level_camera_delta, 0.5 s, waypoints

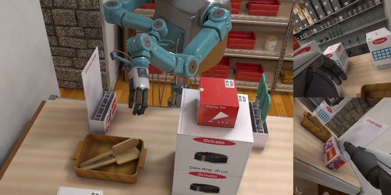R -39 827 1178, -28 92 -26, -54 -38 -75, 29, tips 56 104 74, 27 143 97, 4 153 101. L -41 705 791, -22 90 -36, -38 26 89, 40, tips 15 -19 124, 21 -74 125, 4 -74 125. Camera 2041, 0 64 77, 100 0 0

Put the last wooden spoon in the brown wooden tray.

done
